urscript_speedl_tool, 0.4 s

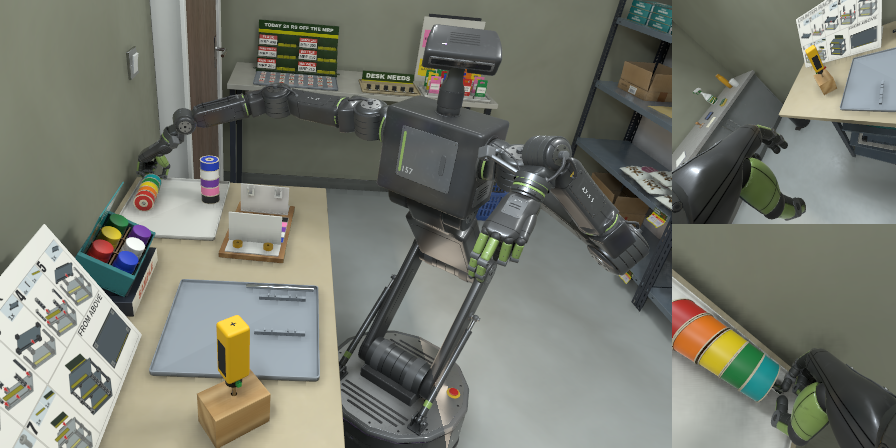R -510 784 1534, 1 100 -1, -99 1 -13, 1, tips 18 32 106, 19 53 108, 7 44 74, -10 40 66, -21 39 59. L 328 529 810, -1 100 -1, 62 1 79, 74, tips 15 -2 124, 24 -91 125, 7 -91 125, -10 -40 66, -21 -39 59. Base. Camera 1652, 5 50 86, 100 -9 0

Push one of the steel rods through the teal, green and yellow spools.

speedl(in_tool([0.021, 0.001, 0.000, 0.00, 0.00, 0.00]), a=5) # right
rq_move(255) # right
set_thumb([0.000, 0.002, -0.001]) # right
set_index([0.001, -0.006, 0.000]) # right
set_middle([-0.002, 0.000, 0.002]) # right
set_ring([-0.002, 0.000, 0.000]) # right
set_little([0.000, 0.000, 0.000]) # right
speedl(in_tool([0.000, 0.000, 0.000, 0.00, 0.00, 0.00]), a=5) # left
rq_move(59) # left
set_thumb([0.000, 0.000, 0.000]) # left
set_index([0.000, 0.000, 0.000]) # left
set_middle([0.000, 0.000, 0.000]) # left
set_ring([0.000, 0.000, 0.000]) # left
set_little([0.000, 0.000, 0.000]) # left
set_base([0.000, 0.000, 0.000])
